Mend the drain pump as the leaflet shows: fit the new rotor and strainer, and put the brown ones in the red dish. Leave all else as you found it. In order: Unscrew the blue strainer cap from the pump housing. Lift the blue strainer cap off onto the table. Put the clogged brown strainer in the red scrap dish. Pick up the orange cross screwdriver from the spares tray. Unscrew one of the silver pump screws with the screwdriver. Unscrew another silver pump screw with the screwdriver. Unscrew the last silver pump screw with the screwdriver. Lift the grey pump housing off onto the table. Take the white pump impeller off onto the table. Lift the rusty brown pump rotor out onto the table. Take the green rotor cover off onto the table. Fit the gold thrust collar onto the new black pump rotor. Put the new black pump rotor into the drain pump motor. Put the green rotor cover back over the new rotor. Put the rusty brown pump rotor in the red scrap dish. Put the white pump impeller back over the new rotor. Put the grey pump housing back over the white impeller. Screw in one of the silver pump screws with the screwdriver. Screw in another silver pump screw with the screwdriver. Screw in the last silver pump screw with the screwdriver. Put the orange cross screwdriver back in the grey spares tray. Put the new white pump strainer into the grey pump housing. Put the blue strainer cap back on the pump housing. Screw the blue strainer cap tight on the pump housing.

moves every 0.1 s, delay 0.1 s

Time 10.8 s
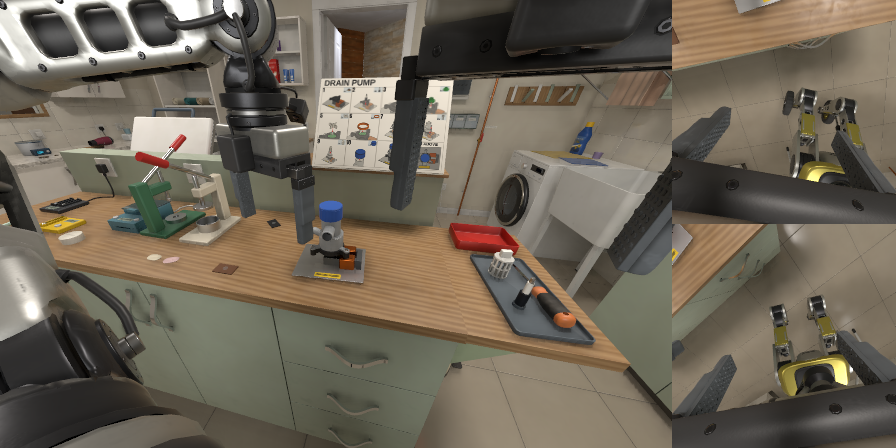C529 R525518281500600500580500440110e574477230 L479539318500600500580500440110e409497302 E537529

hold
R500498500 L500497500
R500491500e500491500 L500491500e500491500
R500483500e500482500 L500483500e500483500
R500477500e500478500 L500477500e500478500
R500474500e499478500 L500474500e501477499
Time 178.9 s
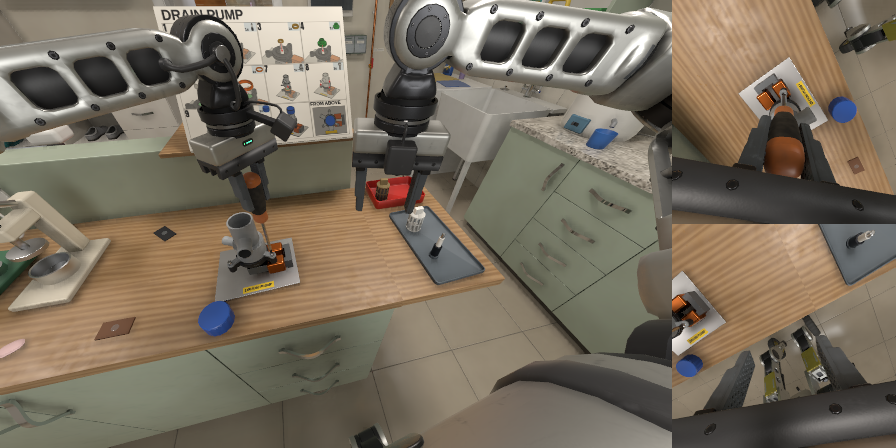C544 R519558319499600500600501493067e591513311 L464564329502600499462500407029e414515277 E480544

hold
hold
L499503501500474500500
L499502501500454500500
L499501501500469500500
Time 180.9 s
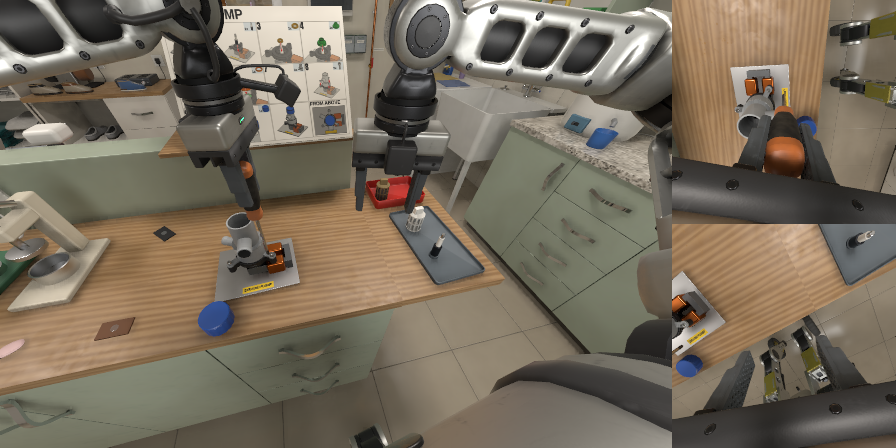C544 R519558319499600500600501493067e591513311 L464553316503600501497501400029e407509271 E480544

R491501502500498500500 L471496455499510500500
R480502504500496500500 L470497455499510500500
R466503506500494499500 L470497455499509500500
R457504508500493499500 L470497455499509500500
R452505509500492500500 L470497455499509500500
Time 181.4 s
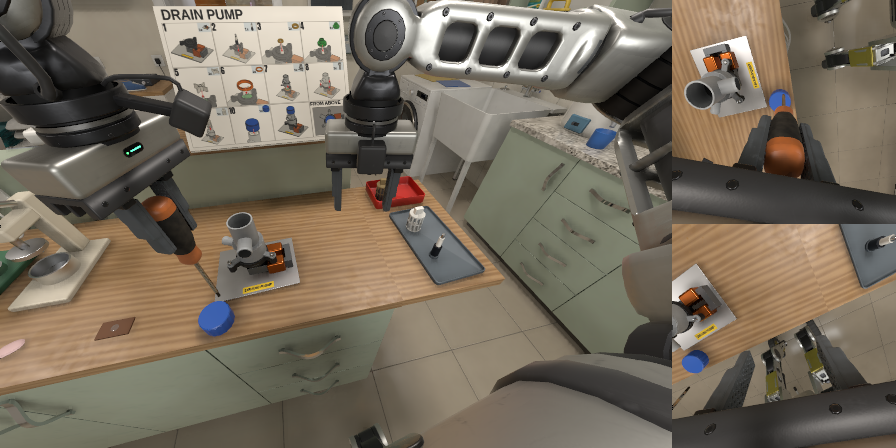C544 R506560322500600500600500501067e577511317 L448551291503600500479500402029e388510252 E480544

R451505509500492501500 L471496455499509500500
R452505509501492501500 L472496457499509500500
R452505509501492501500e452499506 L474497460499508500500
R452505509500492500500e453498502 L481498470499506500500
R452505510500492500500 L487499480500504501500
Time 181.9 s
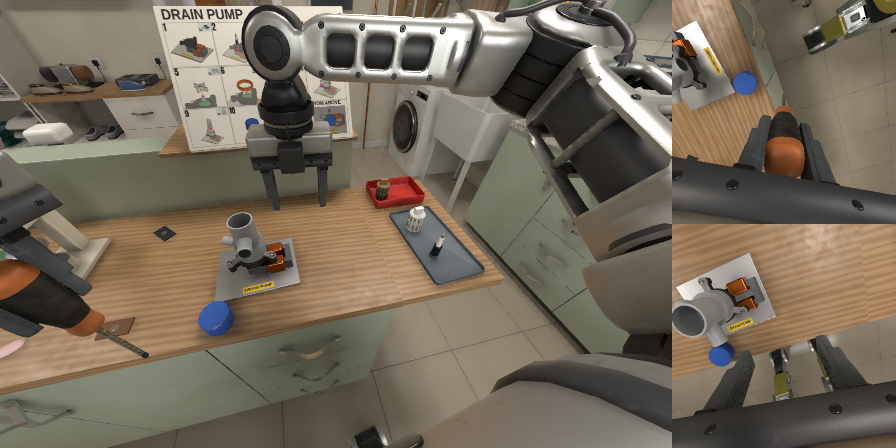C544 R479562327500600499599500517067e551510322 L435549270503600499465500406029e377515230 E480544

R452507510501491501500 L494499490
R453510509501492501500 L498500497499501500500
R458515508501495501500 L500500500
R464518507
R475516506500499500500
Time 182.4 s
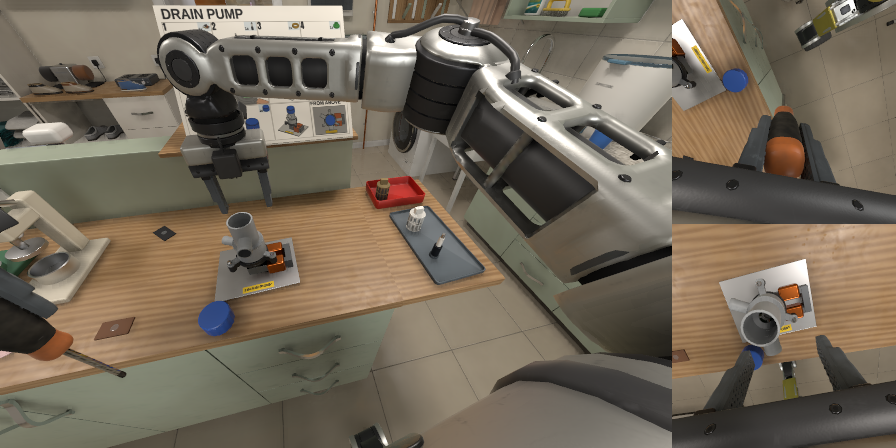C544 R455569331500600500596500527067e527516319 L433549267502600498463499407029e376515227 E480544

R485512504
R494507502
R499502501
hold
hold
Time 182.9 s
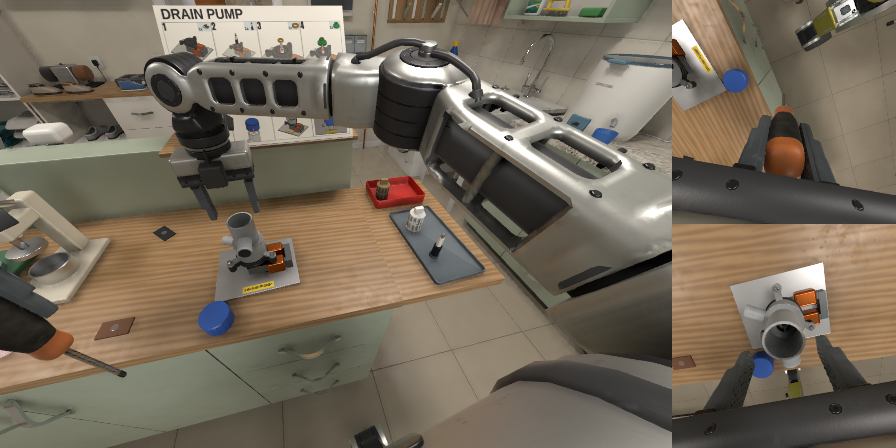C544 R451572332500600500596500528067e522518318 L433549268502600498463499407029e376515227 E480544

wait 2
R500508501
R500517501
R500524501e500508501
R500525500
R500520499
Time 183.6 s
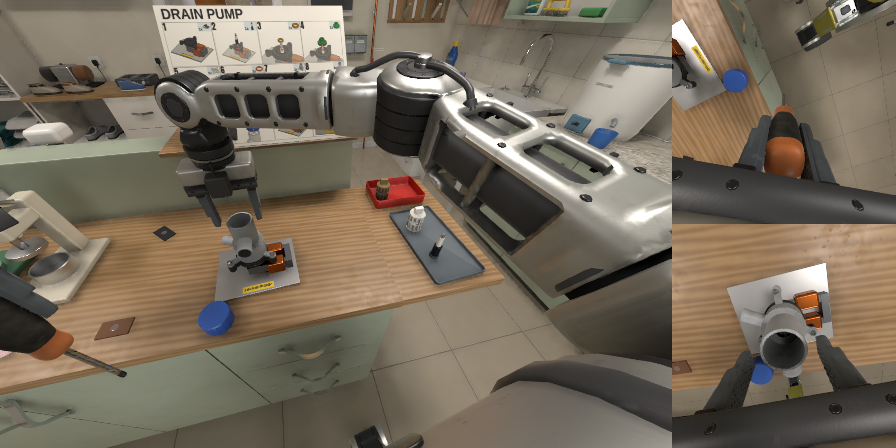C544 R451580332500600500596500528067e522522318 L433549268502600498463499407029e376515227 E480544

R500514499
R500507500
hold
hold
R500500500500500500460
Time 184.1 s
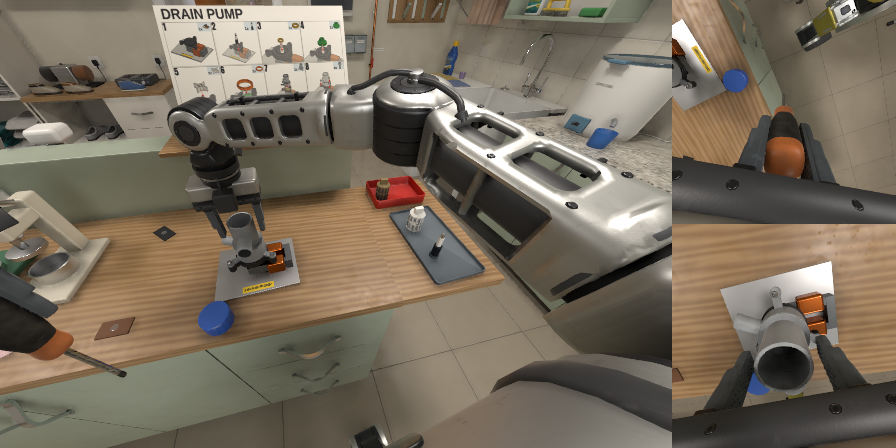C544 R451585332500600500596500528067e522524318 L433549268502600498463499407029e376515227 E480544

R500500500500500500460
R500500500500500500460
R500500500500500500490
R500499500500500500490
R500496500500500500490
R500493500
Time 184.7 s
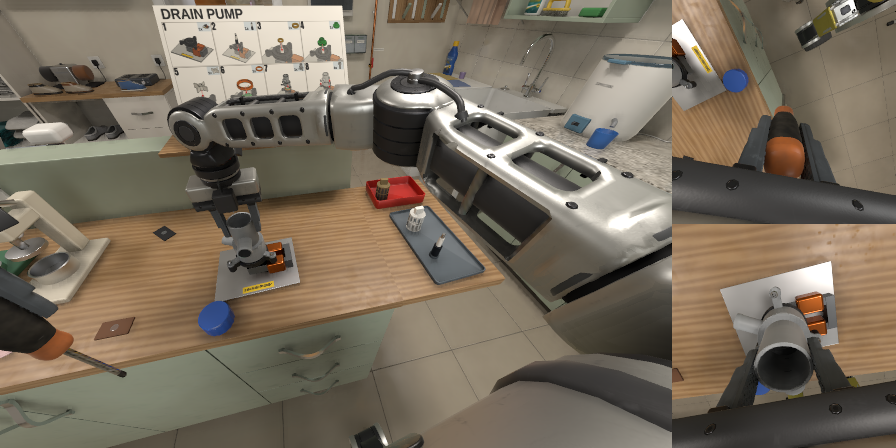C544 R451585332500600500596500528050e522524318 L433549268502600498463499407029e376515227 E480544

R500494500
hold
hold
hold
R500490500
R500479500
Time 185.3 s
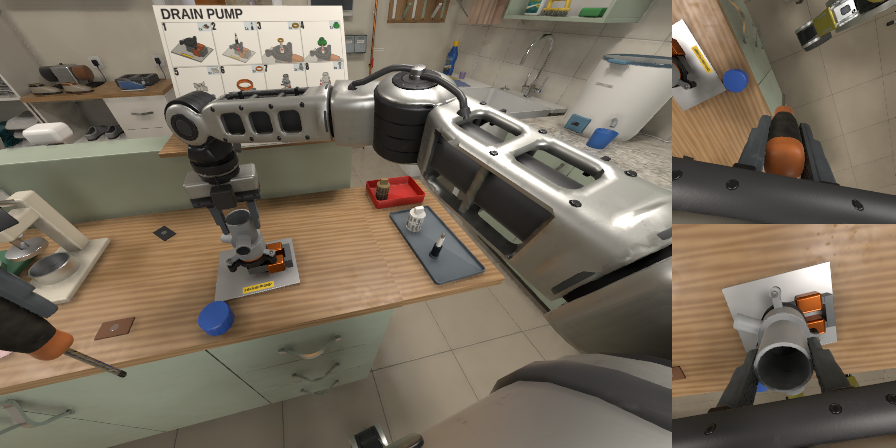C544 R451583332500600500596500528050e522522318 L433549268502600498463499407029e376515227 E480544

R500470500
R503468501
R518473505
R535484511e535488510
R546496514e545493512
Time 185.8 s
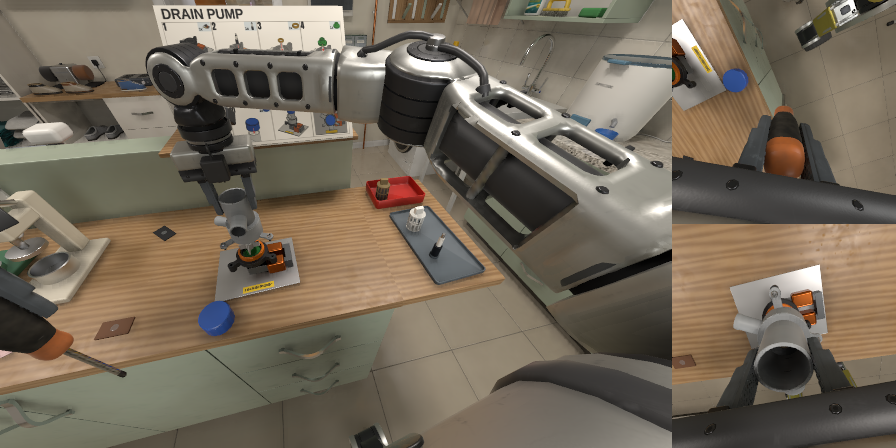C544 R457568334500600500596500528050e530515320 L433549268502600498463499407029e376515228 E480544

R550505515500500500500e548501511
R550510516e548505508
R550511516e547505504
R551510515e546506501
R550511515e544507498
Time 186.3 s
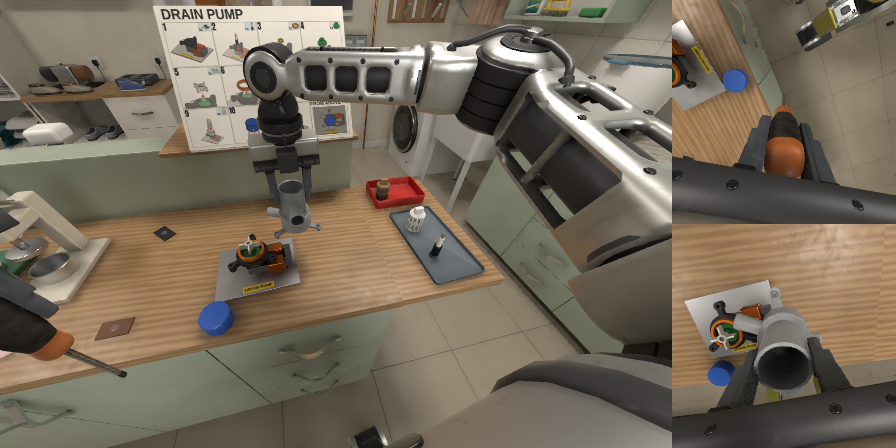C544 R486572343500600500596500528050e556517323 L433549268502600498463499407029e376515227 E480544

R545517514e539508496
R538525512
R525534507
R512540503
R503539501
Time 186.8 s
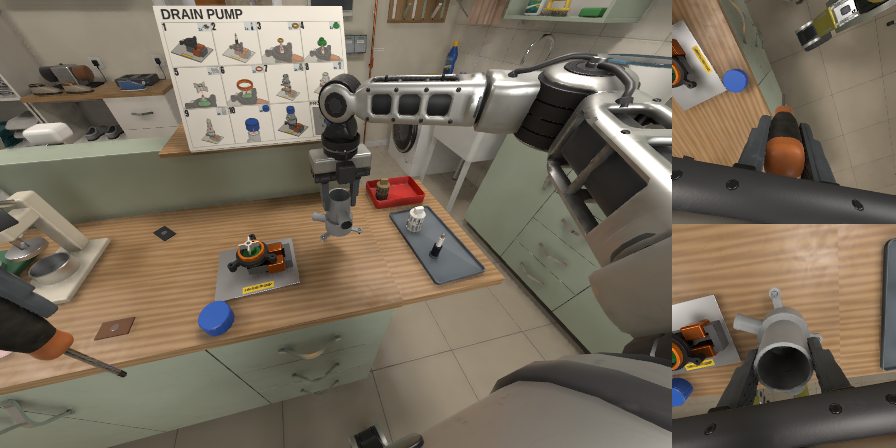C544 R503588348500600500596500528050e570525322 L433549268502600498463499407029e376515227 E480544

R500533501
R500523500
R500514500
R500510500
R500508500e499502501
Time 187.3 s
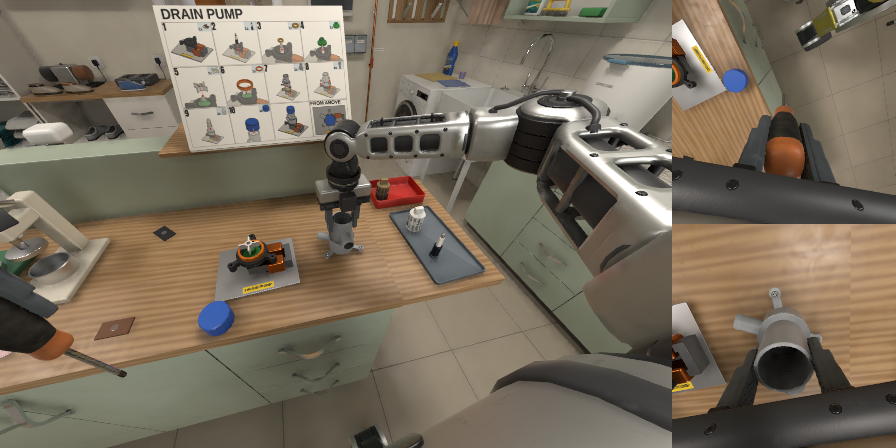C544 R504600348500600500596500528050e570531323 L433549268502600498463499407029e376515227 E480544

R500505500e499500501
R500501500500500500515e498498500
hold
hold
hold
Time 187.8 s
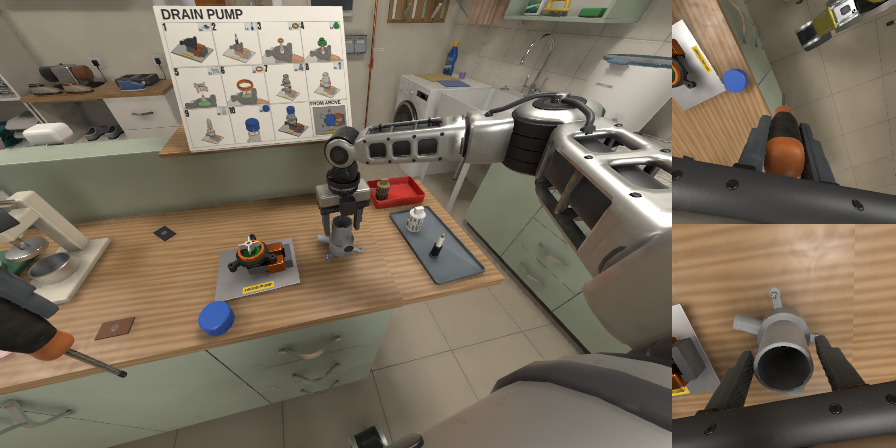C544 R504601348500600500596500528065e569530323 L433549268502600498463499407029e376515227 E480544

R500500500
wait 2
R500490500
R500479500
R498467499
R494462498500502500494
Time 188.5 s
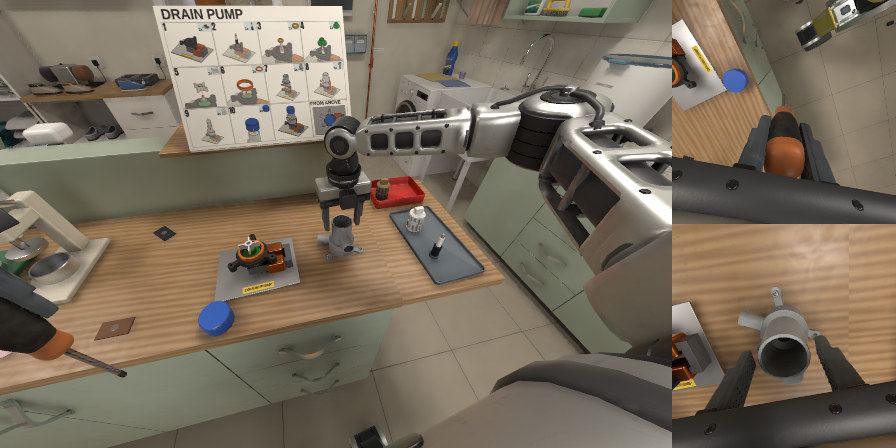C544 R503593348500600500596500528065e570527322 L433549268502600498463499407029e376515227 E480544

R480470494500510500500
R466484489500518500494e471490505
R457495487500522500500e463493505
R454501486500523500494e459498504
R453503485500523500500e456501502
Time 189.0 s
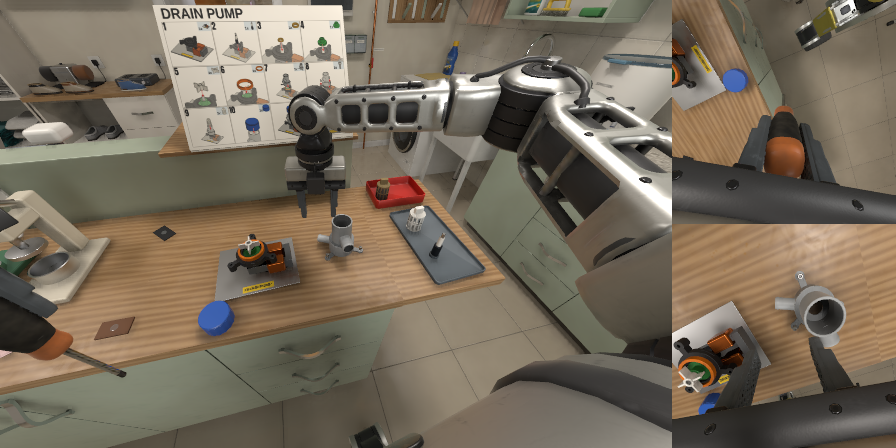C544 R483585342500600500600500492047e555523324 L433549268502600498463499407029e376515227 E480544

R453503485500523500493e456502499
R453503486500523501500e457502496
R454503486500523501500e458501493
R457504487500518500500
R462506488500512500500
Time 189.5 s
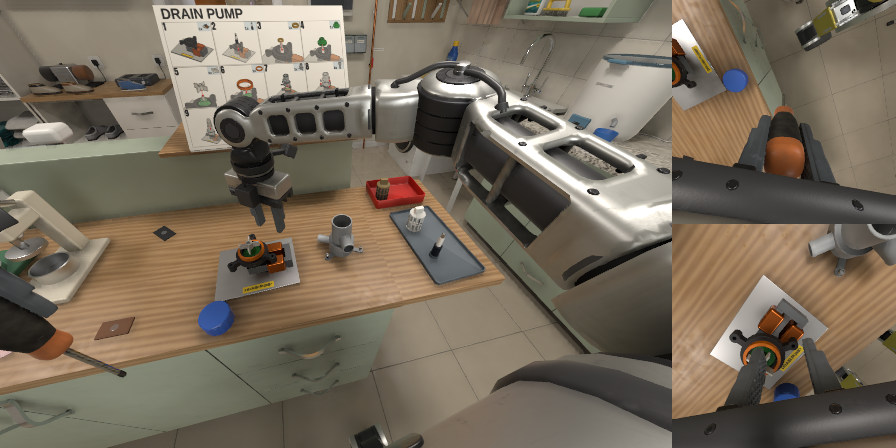C544 R460587335500600500590500457040e530524321 L433549268502600498463499407029e376515228 E480544

R471505491500506501500
R482504494500502501497
R492502498
hold
hold
